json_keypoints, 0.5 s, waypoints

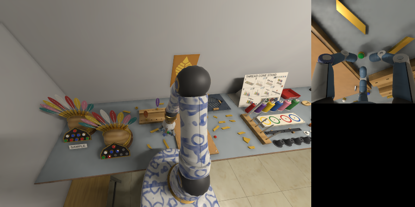R 381 11 877, 1 0 -100, 87 50 1, 32, tips 0 -24 132, 21 12 132, -21 12 133. Base. Camera 18 143 1609, 67 -7 -74, -11 -99 0
{"arm": {"points": [380.3, 11.1, 996.8, 359.0, -1.9, 876.6, 403.8, 24.1, 877.1], "thumb": [0.0, -23.7, 132.3], "index": [21.0, 12.1, 132.4], "middle": [-20.6, 12.0, 132.5]}, "base": [0.0, 0.0, 0.000]}

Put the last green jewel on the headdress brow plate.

{"arm": {"points": [382.1, 3.6, 954.8, 360.7, -9.4, 834.6, 405.8, 16.7, 835.0], "thumb": [0.0, -24.2, 132.4], "index": [21.0, 12.2, 132.4], "middle": [-20.7, 12.2, 132.7]}, "base": [0.1, 0.0, -0.001]}
